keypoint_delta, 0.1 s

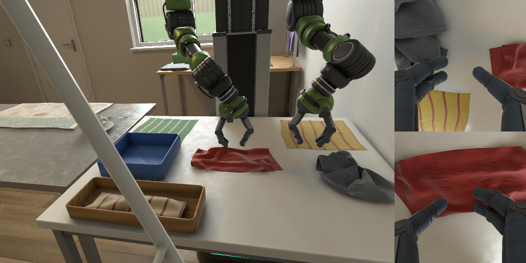R 92 377 716, 0 100 0, -99 0 17, 36, tips 0 -27 145, 12 26 147, -12 26 147. L 302 347 640, 0 100 1, -97 0 22, 34, tips 0 26 145, 12 -25 147, -12 -25 147. Base. Camera 451, -3 42 91, 100 7 0

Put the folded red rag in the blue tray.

R499516500504501499496501501t500498500i500502500m500502500 L500500500504500499496500501t500500501i500499500m500500500 B500500500
